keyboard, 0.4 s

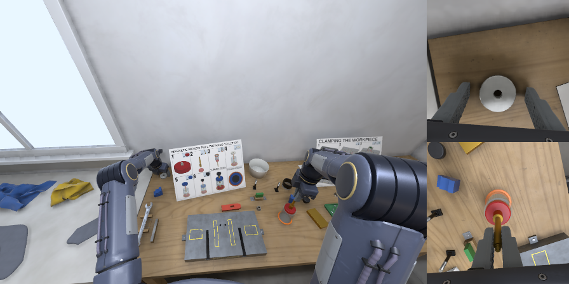R 365 558 363, 0 100 0, -21 0 -98, 9. L -333 728 643, 5 97 25, 98 0 -18, 71. Base. Camera 749, 0 58 81, 100 0 0

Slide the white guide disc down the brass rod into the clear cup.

R> f46 x9 L> f1
